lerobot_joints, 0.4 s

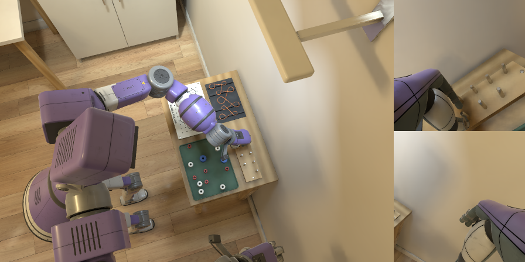R joints 21 117 20 111 102 -61 32, 473 -339 402, 0 0 -100, 100 0 0, 96, tips 15 -12 123, 21 106 124, 4 106 125, -13 107 122. L joints 96 23 -94 82 36 -62 75, 610 47 44, 0 0 -100, -100 -1 0, 9, tips 15 -30 124, 15 -64 126, 7 -43 74, -10 -40 66. Torso joints 433. Base. Camera 333 -258 1298, 9 32 -94, 96 -27 0
{"right_j1.pos": 21.2, "right_j2.pos": 117.1, "right_j3.pos": 20.5, "right_j4.pos": 110.8, "right_j5.pos": 102.0, "right_j6.pos": -61.0, "right_j7.pos": 32.1, "right_grip.pos": 100, "right_thumb_x.pos": 14.9, "right_thumb_y.pos": -12.0, "right_thumb_z.pos": 123.1, "right_index_x.pos": 21.1, "right_index_y.pos": 105.6, "right_index_z.pos": 124.2, "right_middle_x.pos": 3.9, "right_middle_y.pos": 106.3, "right_middle_z.pos": 125.3, "right_ring_x.pos": -12.5, "right_ring_y.pos": 106.7, "right_ring_z.pos": 121.6, "left_j1.pos": 96.0, "left_j2.pos": 23.3, "left_j3.pos": -93.5, "left_j4.pos": 81.5, "left_j5.pos": 36.4, "left_j6.pos": -62.2, "left_j7.pos": 74.8, "left_grip.pos": 9, "left_thumb_x.pos": 15.1, "left_thumb_y.pos": -29.9, "left_thumb_z.pos": 124.5, "left_index_x.pos": 14.9, "left_index_y.pos": -64.2, "left_index_z.pos": 126.0, "left_middle_x.pos": 6.7, "left_middle_y.pos": -43.3, "left_middle_z.pos": 74.1, "left_ring_x.pos": -10.1, "left_ring_y.pos": -40.4, "left_ring_z.pos": 66.0, "t1.pos": 432.8, "forward.pos": 0.0, "left.pos": 0.0, "turn_left.pos": 0.0}

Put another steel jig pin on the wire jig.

{"right_j1.pos": 21.2, "right_j2.pos": 117.1, "right_j3.pos": 20.5, "right_j4.pos": 110.8, "right_j5.pos": 102.0, "right_j6.pos": -61.0, "right_j7.pos": 32.1, "right_grip.pos": 100, "right_thumb_x.pos": 14.9, "right_thumb_y.pos": -12.0, "right_thumb_z.pos": 123.1, "right_index_x.pos": 21.1, "right_index_y.pos": 105.6, "right_index_z.pos": 124.3, "right_middle_x.pos": 3.9, "right_middle_y.pos": 106.3, "right_middle_z.pos": 125.3, "right_ring_x.pos": -12.6, "right_ring_y.pos": 106.7, "right_ring_z.pos": 121.6, "left_j1.pos": 95.4, "left_j2.pos": 23.2, "left_j3.pos": -93.6, "left_j4.pos": 81.0, "left_j5.pos": 35.8, "left_j6.pos": -61.7, "left_j7.pos": 75.0, "left_grip.pos": 1, "left_thumb_x.pos": 15.0, "left_thumb_y.pos": -34.9, "left_thumb_z.pos": 124.5, "left_index_x.pos": 16.1, "left_index_y.pos": -55.0, "left_index_z.pos": 126.1, "left_middle_x.pos": 6.7, "left_middle_y.pos": -43.3, "left_middle_z.pos": 74.2, "left_ring_x.pos": -10.1, "left_ring_y.pos": -40.7, "left_ring_z.pos": 65.4, "t1.pos": 432.8, "forward.pos": 0.0, "left.pos": 0.0, "turn_left.pos": 0.0}
